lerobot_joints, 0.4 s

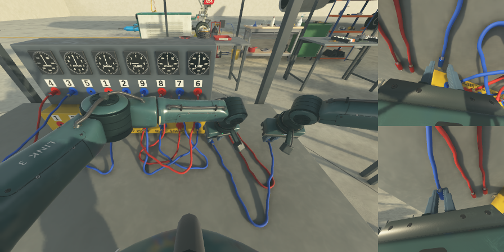R joints 111 61 -123 110 71 -59 62, 510 -307 56, 42 -4 -91, 11 99 0, 14. L joints 89 -8 -99 68 67 -83 95, 527 -99 42, 41 10 -91, -25 97 -1, 31. Torso joints 358. Base. Head 0 40. Camera 115 0 447, 77 0 -64, 0 -100 0
{"right_j1.pos": 110.7, "right_j2.pos": 60.6, "right_j3.pos": -123.0, "right_j4.pos": 110.4, "right_j5.pos": 71.4, "right_j6.pos": -58.9, "right_j7.pos": 62.0, "right_grip.pos": 13, "left_j1.pos": 88.6, "left_j2.pos": -8.3, "left_j3.pos": -98.6, "left_j4.pos": 68.5, "left_j5.pos": 66.6, "left_j6.pos": -82.7, "left_j7.pos": 94.6, "left_grip.pos": 28, "t1.pos": 358.3, "forward.pos": 0.0, "left.pos": 0.0, "turn_left.pos": 0.0, "pan.pos": 0.1, "tilt.pos": 39.6}

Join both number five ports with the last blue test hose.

{"right_j1.pos": 110.7, "right_j2.pos": 60.6, "right_j3.pos": -123.1, "right_j4.pos": 110.4, "right_j5.pos": 71.4, "right_j6.pos": -58.9, "right_j7.pos": 62.0, "right_grip.pos": 0, "left_j1.pos": 85.6, "left_j2.pos": -9.4, "left_j3.pos": -99.9, "left_j4.pos": 64.1, "left_j5.pos": 64.7, "left_j6.pos": -80.2, "left_j7.pos": 93.8, "left_grip.pos": 28, "t1.pos": 358.5, "forward.pos": 0.0, "left.pos": 0.1, "turn_left.pos": 0.0, "pan.pos": 0.0, "tilt.pos": 39.5}
